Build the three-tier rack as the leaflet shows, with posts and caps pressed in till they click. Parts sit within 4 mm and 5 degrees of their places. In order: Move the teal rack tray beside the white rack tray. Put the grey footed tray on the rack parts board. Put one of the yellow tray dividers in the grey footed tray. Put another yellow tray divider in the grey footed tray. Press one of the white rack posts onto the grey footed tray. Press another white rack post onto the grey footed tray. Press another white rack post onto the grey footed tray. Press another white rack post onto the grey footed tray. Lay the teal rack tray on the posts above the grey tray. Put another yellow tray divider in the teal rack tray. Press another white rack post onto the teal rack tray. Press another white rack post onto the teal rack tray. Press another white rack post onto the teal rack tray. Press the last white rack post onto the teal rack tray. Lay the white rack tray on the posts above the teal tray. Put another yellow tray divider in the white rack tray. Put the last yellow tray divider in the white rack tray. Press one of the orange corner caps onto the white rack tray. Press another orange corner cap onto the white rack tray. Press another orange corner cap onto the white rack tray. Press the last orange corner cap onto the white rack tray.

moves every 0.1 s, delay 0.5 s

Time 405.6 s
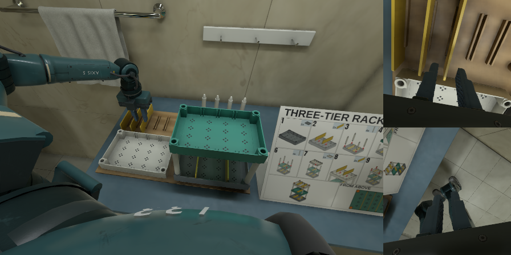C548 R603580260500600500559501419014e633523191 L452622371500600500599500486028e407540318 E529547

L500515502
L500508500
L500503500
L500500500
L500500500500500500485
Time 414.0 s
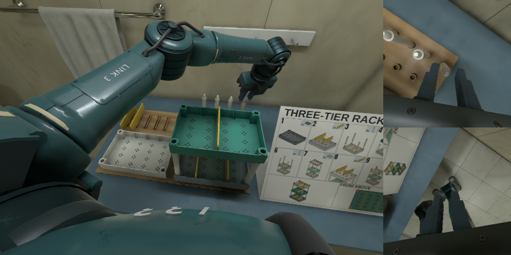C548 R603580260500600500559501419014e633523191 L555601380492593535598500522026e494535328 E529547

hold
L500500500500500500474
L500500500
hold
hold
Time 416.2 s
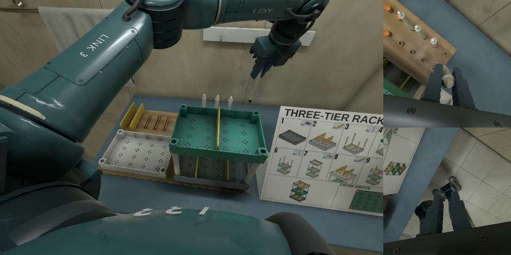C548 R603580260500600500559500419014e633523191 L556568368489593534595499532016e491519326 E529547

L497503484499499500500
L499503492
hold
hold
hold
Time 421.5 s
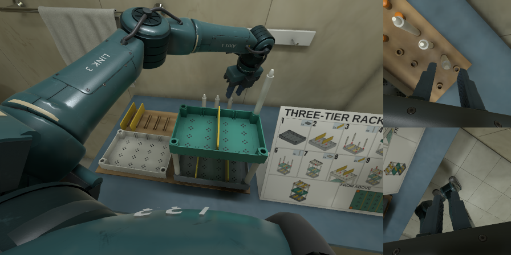C548 R603580260500600500559501419014e633523191 L543596380489596526592500539034e483531332 E529547

L500524501
L500520500
L500512500
hold
hold
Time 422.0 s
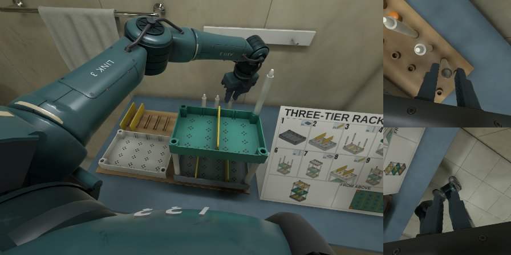C548 R603580260500600500559501419014e633523191 L542606382489596526592500539026e484536332 E529547

L500499500500500500474
hold
hold
hold
hold
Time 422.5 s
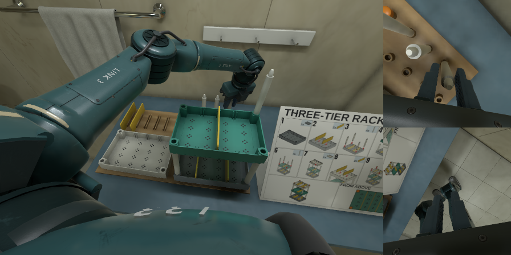C548 R603580260500600500559501419014e633523191 L542611382489596526592500539026e485539332 E529547

hold
L500492500
L501484500
L506479498
L512476496
L520465492
L525454488
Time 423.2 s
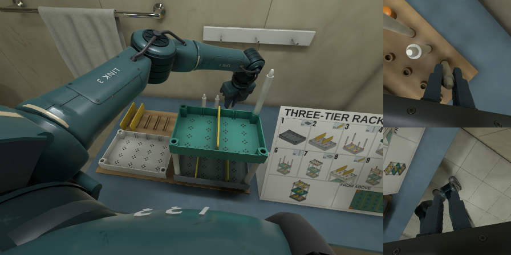C548 R603580260500600500559501419014e633523191 L542611382489596526592500539016e485539332 E529547

L527448483
L525448479
L522448476
L519449472
L516450468
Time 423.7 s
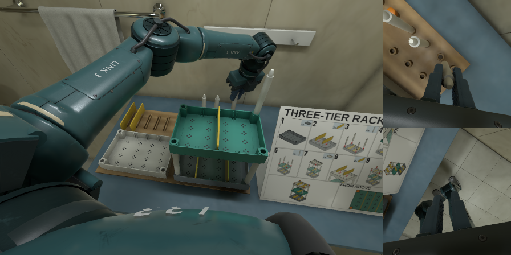C548 R603580260500600500559500419014e633523191 L549595379489596526592500539016e491531329 E529547

L512452464
L506454460
L502458455
L496464451
L490471448
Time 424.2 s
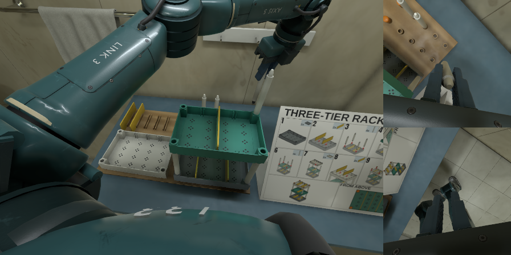C548 R603580260500600500559500419014e633523191 L561566366489596526592500539016e499517321 E529547

L484482445e480477498
L478494443e476473495
L474510448e476480498
L473522455e480491503
L478529466
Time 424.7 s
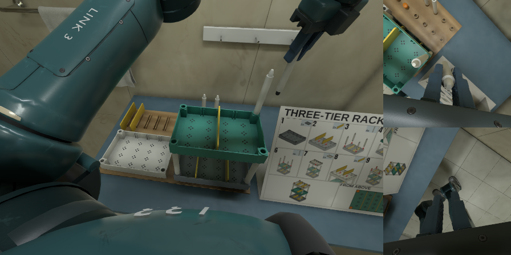C548 R603580260499600500559501419014e633523191 L563543341490596526592499539016e495502316 E529547

L483531477
L489528487
L494521494
L498512498
hold
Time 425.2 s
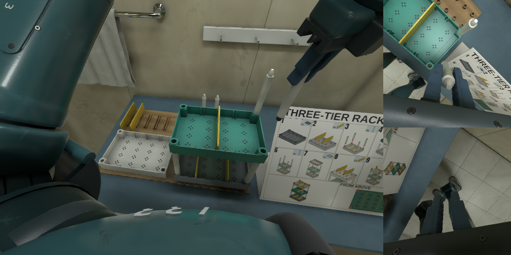C548 R603579260499600500559501419014e633523191 L551545313490596527592499538016e483494316 E529547

hold
L500500500
hold
L501503499
L502506499
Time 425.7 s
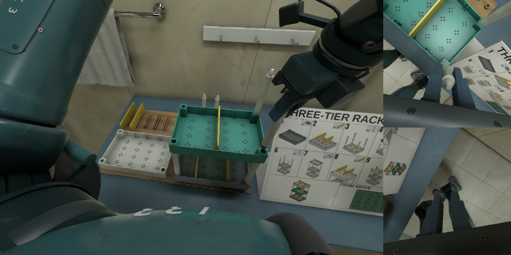C548 R603579260500600500559501419014e633523191 L547556308490596526592499539016e482496319 E529547

L502507500
L501507500
L500508500
L500509500
L500509500
L500508500
L499508500
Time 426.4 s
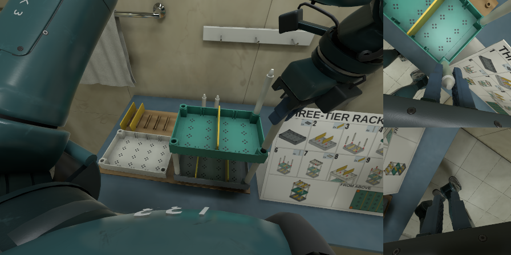C548 R603579260500600500559501419014e633523191 L548559308490596526592499539016e484498319 E529547

L500510500
hold
hold
hold
L499505501
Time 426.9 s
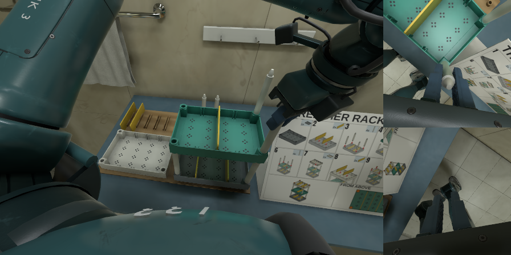C548 R603579260500600500559501419014e633523191 L548562308490596526592499539016e484499320 E529547

L499501501499500500510
hold
L500500500
hold
hold
hold
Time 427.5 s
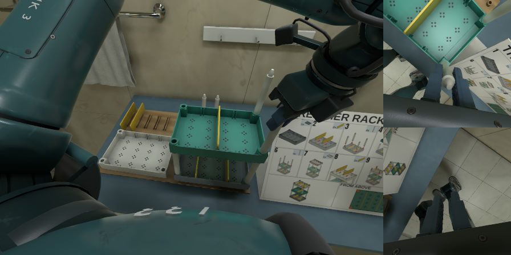C548 R603580260500600500559501419014e633523191 L548562308490596526592499539016e484499320 E529547

L500491500500500500508
L500482500
L500479500e497489494
L499481503
L494488515
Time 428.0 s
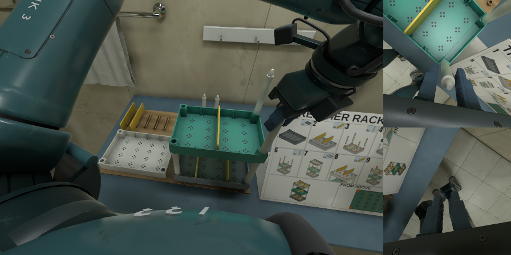C548 R603579260500600500559501419014e633523191 L548562308490596525592499539026e484499320 E529547

L489495528499499500500
L484501543497498499500
L481505555496497498500
L480510559495497497500
L482515559494496497500
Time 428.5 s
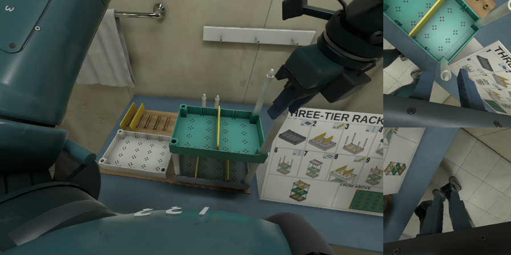C548 R603580260500600500559501419014e633523191 L547553311490596525592499539034e481495319 E529547

L486522557494496497500e483520512
L489528555495496497500
L492534552495495497500
L494540548495495497500
L496545545495496497500
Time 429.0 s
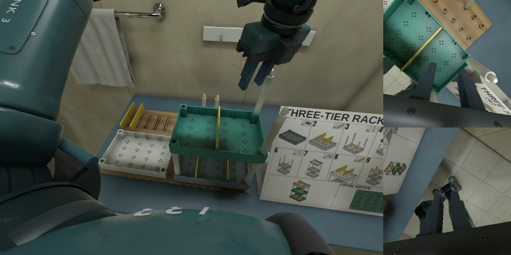C548 R603580260500600500559501419014e633523191 L537557339493598516590499544034e466505328 E529547

L499547540496497497500
L501543532497498498500
L502537524498498498500
L502527517
L501520511
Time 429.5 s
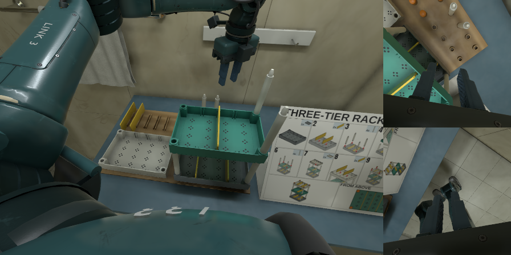C548 R603579260500600500559501419014e633523191 L532574365497600506586500551034e464516333 E529547

L501511505
hold
hold
hold
L498507504500500500492
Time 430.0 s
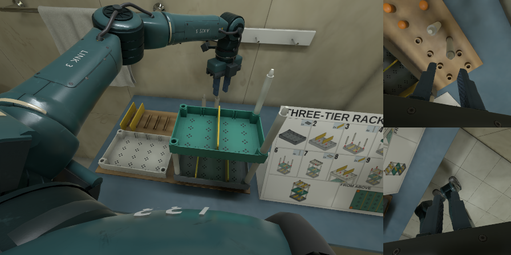C548 R603579260500600500559501419014e633523191 L531594380499600501584500554034e471531335 E529547

L496516506
L497524505
L499527502
L500525501
L500520500
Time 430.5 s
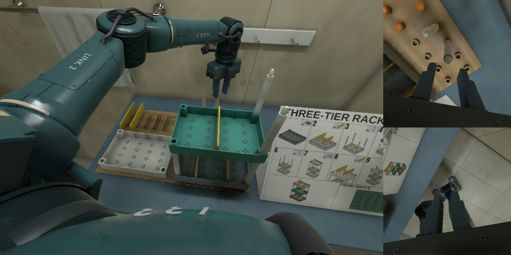C548 R603579260500600500559501419014e633523191 L530597381499600501584500554034e472533335 E529547

L500511500
hold
L500500500
L500500500500500500474
hold
